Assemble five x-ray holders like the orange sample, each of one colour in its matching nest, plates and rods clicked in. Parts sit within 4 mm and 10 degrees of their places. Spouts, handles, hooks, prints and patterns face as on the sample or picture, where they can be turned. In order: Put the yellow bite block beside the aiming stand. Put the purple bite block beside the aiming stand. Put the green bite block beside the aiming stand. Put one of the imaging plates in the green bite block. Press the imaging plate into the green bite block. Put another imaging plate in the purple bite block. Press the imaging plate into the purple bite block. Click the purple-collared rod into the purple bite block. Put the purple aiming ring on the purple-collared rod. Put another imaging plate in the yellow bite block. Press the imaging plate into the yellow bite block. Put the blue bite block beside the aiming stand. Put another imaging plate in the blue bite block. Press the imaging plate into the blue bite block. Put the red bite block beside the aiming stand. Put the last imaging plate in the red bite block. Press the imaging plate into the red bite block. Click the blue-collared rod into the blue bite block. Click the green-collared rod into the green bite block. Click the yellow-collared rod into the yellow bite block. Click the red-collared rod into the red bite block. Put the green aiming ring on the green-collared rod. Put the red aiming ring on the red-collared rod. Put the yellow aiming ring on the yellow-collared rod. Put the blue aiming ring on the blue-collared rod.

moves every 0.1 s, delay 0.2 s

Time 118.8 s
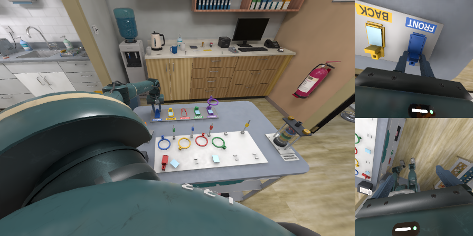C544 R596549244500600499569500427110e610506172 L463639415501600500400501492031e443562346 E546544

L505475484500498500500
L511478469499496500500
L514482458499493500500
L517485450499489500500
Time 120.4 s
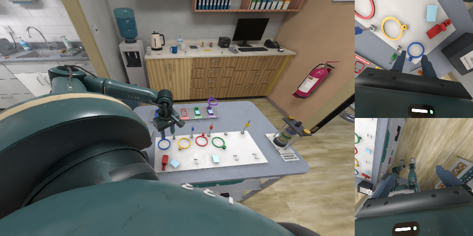C544 R596549244500600499569500427110e610506172 L488619342500600500419500441040e416543336 E546544

L515527457500488500500
L511536470500491500500e518531504
L506536482499494500500e513523501
L502527493
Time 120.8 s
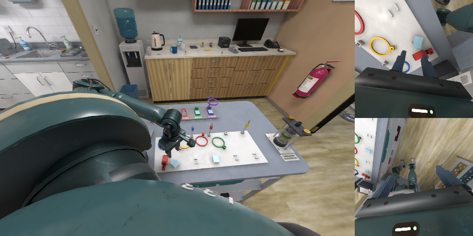C544 R596549244500600499569500427110e610506172 L495628323500600500431500428040e423555339 E546544

L500516498
L500507500
hold
hold
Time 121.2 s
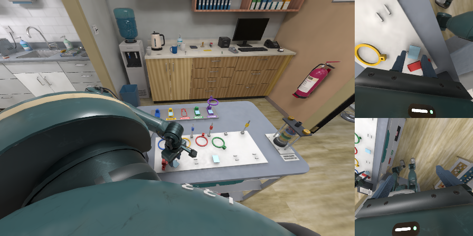C544 R596550244500600499569500427110e611506172 L496638319500600500434500425040e428562339 E546544

L500500500
L500503499501500499500
L500507499
L500509499501500500500
L500509500
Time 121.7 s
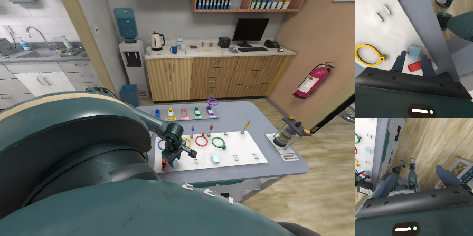C544 R596550244500600499569500427110e611506172 L496639320500600500434500425040e427563339 E546544

L500507500
L500505500
hold
L500501500
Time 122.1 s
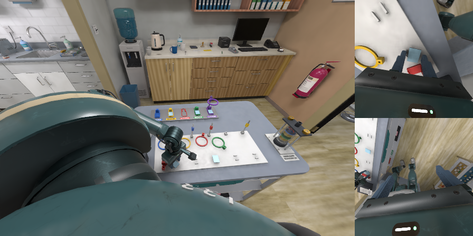C544 R596550244500600499569500427110e611506172 L496642319500600501434501425040e428564339 E546544

L500500500500500500486
hold
hold
hold
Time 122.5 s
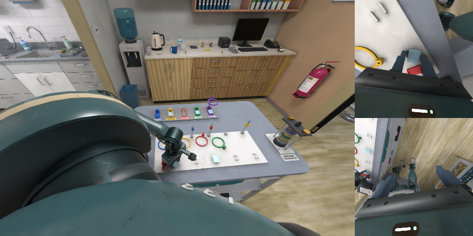C544 R596550244500600499569500427110e611506172 L496643319500600501434501425038e428565339 E546544

hold
L500500500500500500496
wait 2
L499491502500499500500
L498480505500496500500
L494474518500487500500
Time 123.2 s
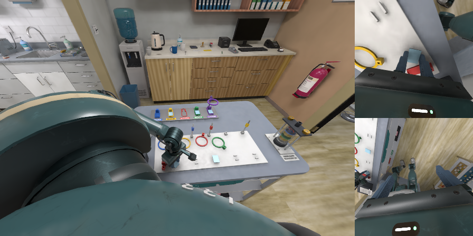C544 R596550244500600499569500427110e611506172 L496643319500600501434501425029e428565339 E546544

L489473531500476500500
L485479540500468500500
L484487543499465501500
L484493545499463501500
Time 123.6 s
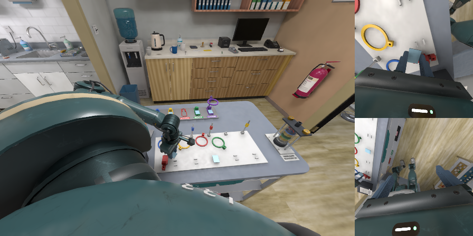C544 R596550244500600499569500427110e611506172 L493632329500600501454501411029e423556339 E546544

L484497545500463500500
L483499545501463500500
L482500546501463501500
L483501545500464501500
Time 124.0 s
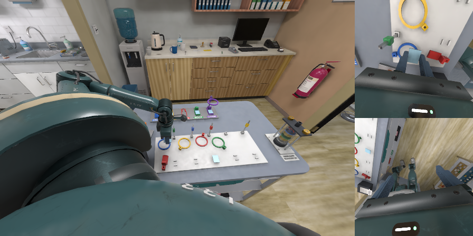C544 R596550244500600499569500427110e611506172 L485629350500600500514500401029e417546336 E546544

L483502546500463500500
L484502545501464500500
L484502544501464501500
L483502545500463501500
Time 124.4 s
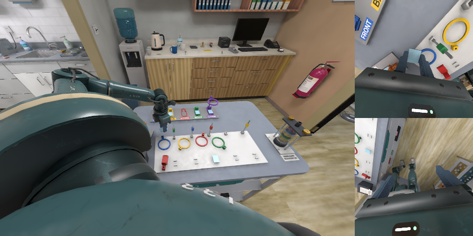C544 R596550244500600499569500427110e610506172 L478629367500600500559500419029e417545336 E546544

L483503545500463500500
L483504545501464500500
L484505545501465501500
L484508545501468501500
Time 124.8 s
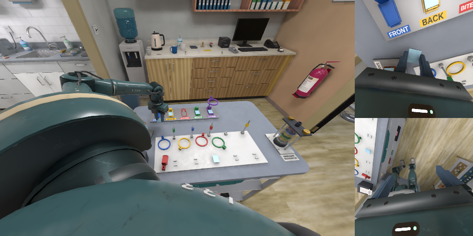C544 R596550244500600499569500427110e611506172 L471630386500600499592500462029e420549338 E546544

L485511543501473501500e525516511
L489514531501483501500e522514508
L494515517501493500500
L497511506
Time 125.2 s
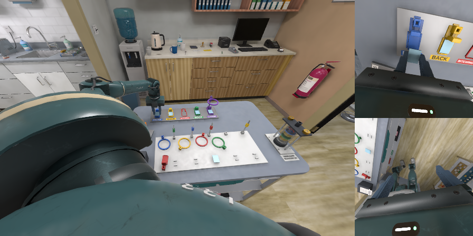C544 R596550244500600499569500427110e611506172 L465634404500600499600500505029e428556342 E546544

L499504502
hold
L500500500
L500500501
L500502504501500500500
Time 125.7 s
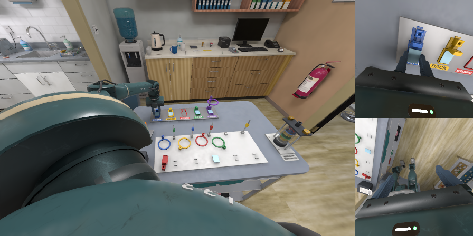C544 R596550244500600499569500427110e610506172 L464637407500600500600500508029e432559343 E546544

L500505506
L500506506
L500505504
L500504502
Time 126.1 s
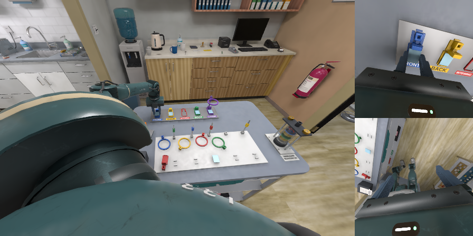C544 R596550244500600499569500427110e611506172 L463639408500600501600500508029e434560343 E546544

L500504501
L500504500
L500503500
L500502500
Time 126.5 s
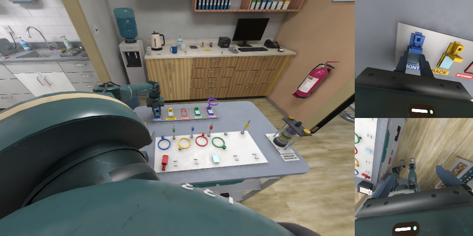C544 R596550244500600499569500427110e611506172 L463641409500600501600500508029e436561344 E546544

hold
hold
L500501500500500500510
L500501500500500500506
hold
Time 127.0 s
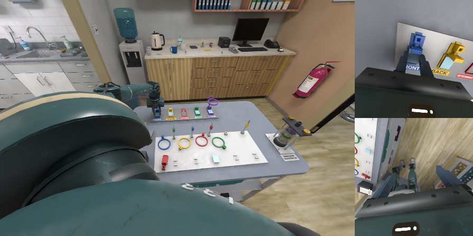C544 R596550244500600499569500427110e610506172 L463641409500600501600500508029e436562344 E546544

hold
L500498499
L500495499
L500495499
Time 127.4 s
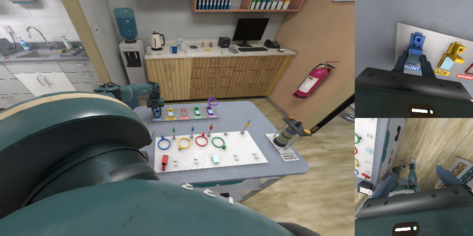C544 R596550244500600499569500427110e611506172 L463641409500600501600500508035e436562343 E546544

L500497500
hold
L500500500500500500483
hold
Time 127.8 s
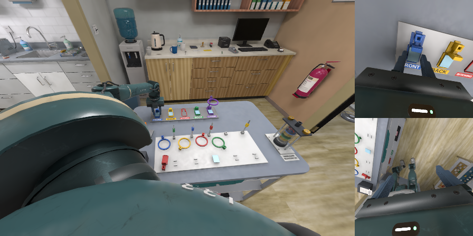C544 R596550244500600499569500427110e611506172 L463640409500600501600500508035e435561343 E546544

L500500500
hold
hold
L500504499
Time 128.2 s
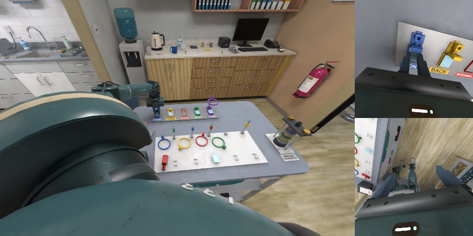C544 R596550244500600499569500427110e611506172 L463640409500600501600500508018e435561343 E546544

L500509498
L500513497499501501500
L500516496
L500520494498501501500
L500524493497501501500
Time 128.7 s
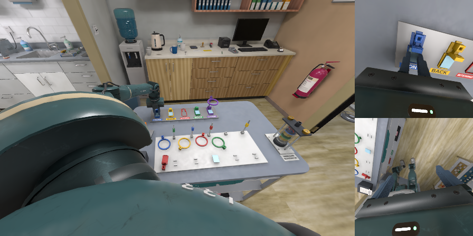C543 R596550244500600500569500427110e610506172 L463641409500600501600500508018e435562344 E546544

L500525493
hold
hold
L500512497498501501500
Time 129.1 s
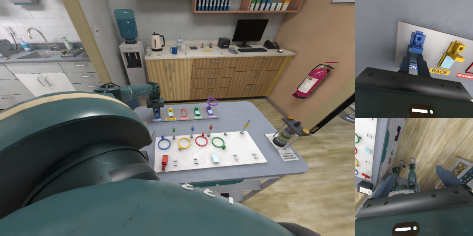C543 R596550244500600500569500427110e610506173 L463641410500600502600500508018e436562345 E546544

L501500500499500500517
L501488498
L502476493
L505469476500501500500
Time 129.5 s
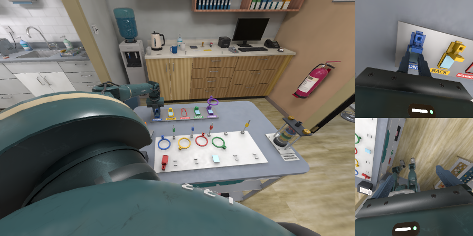C544 R596549244500600499569499427110e611506171 L464639408500600501600500508031e434560343 E546544

L509471458500502500500
L511480446499503499500
L512488440499503499500
L513495438499503500500
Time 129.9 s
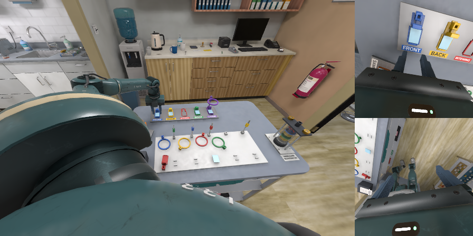C544 R596549244500600499569500427110e611506172 L467627393500600502600500505035e421549339 E546544

L513499438499503500500
L513501438
L513501439499503500500
L514501438498503500500
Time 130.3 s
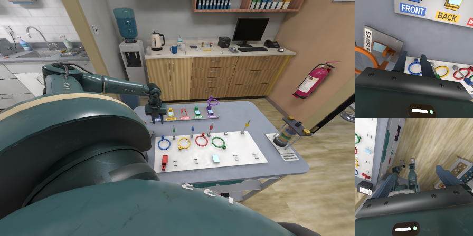C544 R596549244500600499569500427110e610506172 L472626370500600502600500501035e415541335 E546544

L514502438498503499500
L513504438499503500500
L513505439499503500500
L513508443499503500500
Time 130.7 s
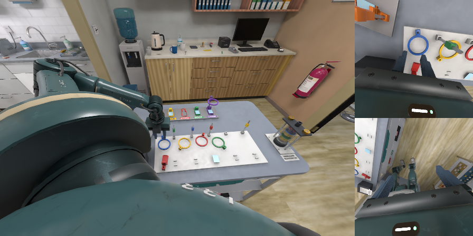C544 R596549244500600499569500427110e610506172 L478627344500600500600500497035e412537333 E546544

L511511450
L508515465
L504516481
L501510493500501500500
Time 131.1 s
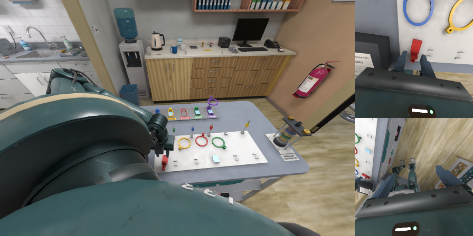C544 R596549244500600499569500427110e610506172 L483631321500600500600500494035e415545335 E546544

L500504498
hold
hold
L500505500
L500511500501500500500
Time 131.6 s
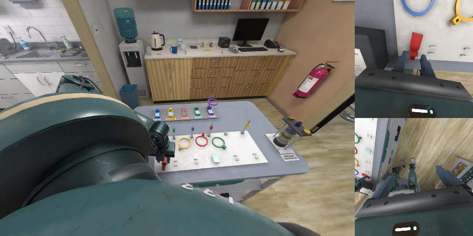C544 R596549244500600499569500427110e610506172 L483635318500600500600500493035e417550336 E546544

L500513500
L500512501
L500509500
L500505500
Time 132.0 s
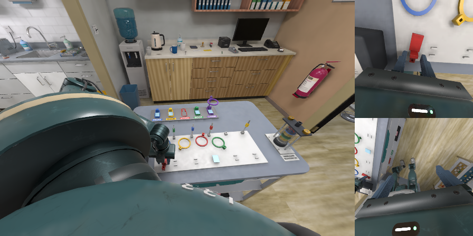C544 R596549244500600499569500427110e611506172 L483638319500600501600500493035e418553336 E546544

hold
hold
L500500500500500500479
hold
hold
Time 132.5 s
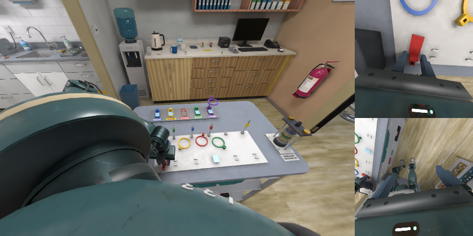C544 R596550244500600499569500427110e611506172 L483641319500600501600500493035e418554336 E546544

hold
hold
hold
L500500500500500500492
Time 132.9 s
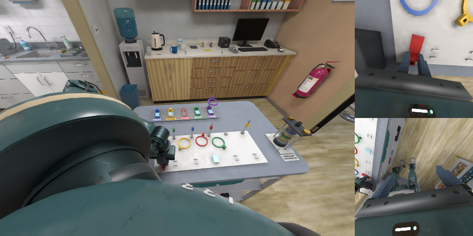C544 R596550244500600499569500427110e611506172 L483641319500600501600500493020e418554336 E546544

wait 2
L500491500
L499479502500502500500
L496465509500507499500
L492456516500513499500
L487455526500519500500
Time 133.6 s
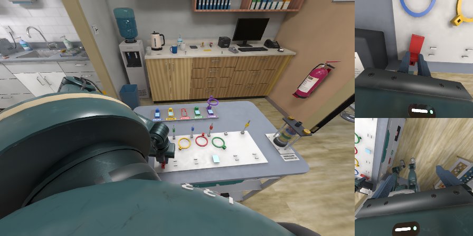C544 R596550244500600499569500427110e610506172 L483635319500600501600500490020e417551336 E546544

L482459535500523500500e481453480
L478466543500524500500
L476472547500525500500
L474478550500526500500
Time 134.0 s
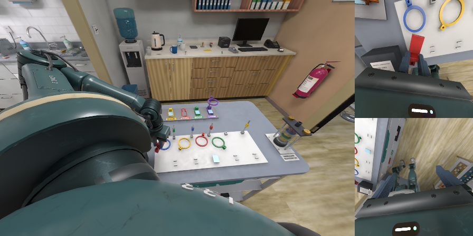C544 R596550244500600499569500427110e610506172 L477616331501600501593500462020e410531330 E546544

L474482551500526500500
L473485552500526500500
L473487552500525500500
L472489553501525500500
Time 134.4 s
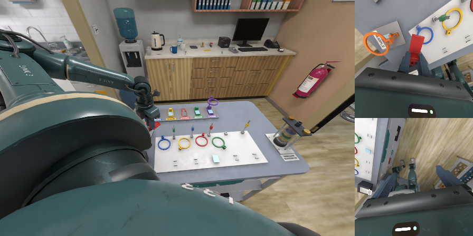C544 R596549244500600499569500427110e610506172 L466607353500600500573500431020e405520323 E546544

L472493553501526500500
L473501552500526500500
L474511550500525501500
L478525541501522501500
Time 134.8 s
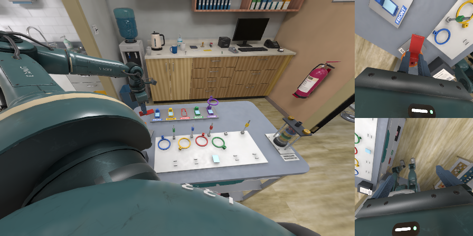C544 R596549244500600499569500427110e610506172 L454602375501600500543499410020e405521323 E546544

L484535529501518501500
L491533515501511501500
L497525506501505500500
L499514501
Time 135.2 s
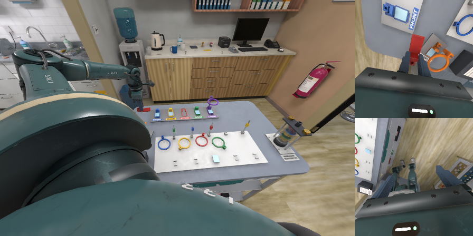C544 R596549244500600499569500427110e611506172 L446613391500600499516499401020e410531330 E546544

hold
hold
hold
B503498495
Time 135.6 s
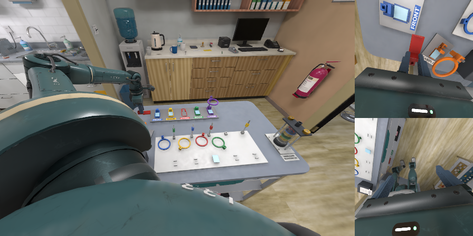C544 R596549244500600499569500427110e610506172 L445618391500600500513500401020e411534332 E546544

B511492482
B522484464
B532477449
L504499500 B536473441
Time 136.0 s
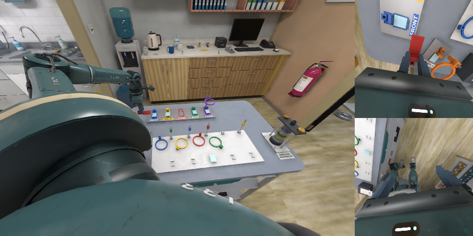C544 R597549244500600499569499427110e611506173 L446618391501600500513500401020e409534330 E546544

B536473441
B531477448
B523483461
B512492480
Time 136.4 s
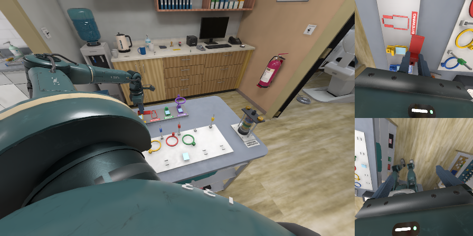C544 R596550244500600499569500427110e609506173 L445618391500600500513500401020e406534330 E546544

hold
hold
hold
hold
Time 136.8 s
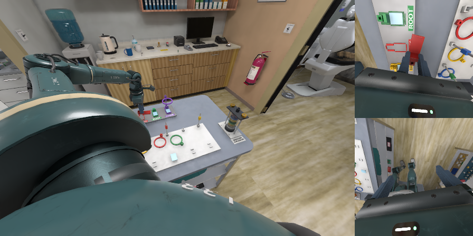C544 R596550244500600499569500427110e611506171 L445618391500600500513500401020e411534332 E546544

hold
hold
hold
hold
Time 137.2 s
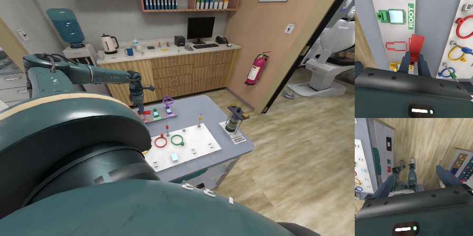C544 R596550244500600499569500427110e610506172 L445618391500600500513500401020e411534332 E546544

hold
R500503500e500503500 L500503500e500503500
R500511500e500511500 L500511500e500511500
R500519500e500519500 L500519500e500519500
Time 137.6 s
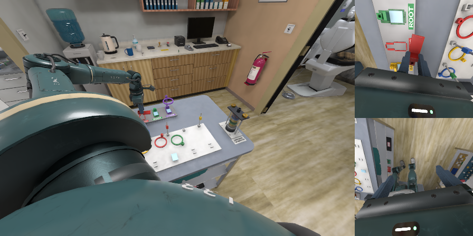C544 R596550244500600499569500427110e610506172 L445618391500600500513500401020e411534332 E546544

R500523500e500523500 L500523500e500522500
R500523500e500523500 L500522500e500522500
R500519500e500520500 L500518500e499520499
R500511500e500512500 L500511500e499513499
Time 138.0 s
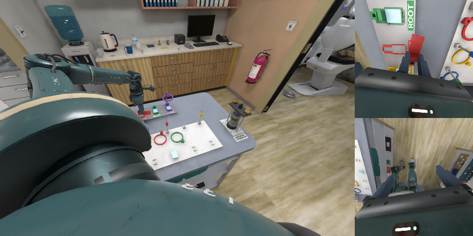C544 R596550244500600499569500427110e611505172 L445619391500600500513500401020e411533332 E546544

hold
hold
R500500500
hold
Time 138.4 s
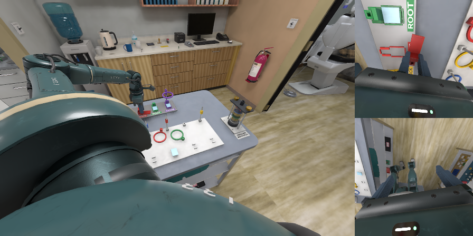C544 R596549244500600499569500427110e611506172 L445618391500600500513500401020e411534332 E546544

L500500500
L499495502500505500500
L498488505500513500500
L495487510500523500500
L492491515500532500500
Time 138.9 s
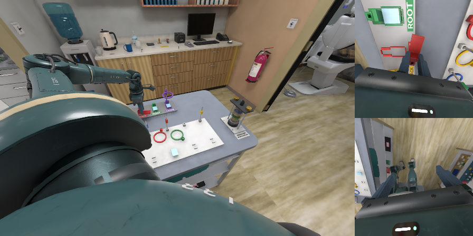C544 R596550244500600499569500427110e611506172 L445617392500600500508500400020e411534332 E546544

L491497519500536500500
L491501520500537500500
L491504520500538500500
L490506520501538500500
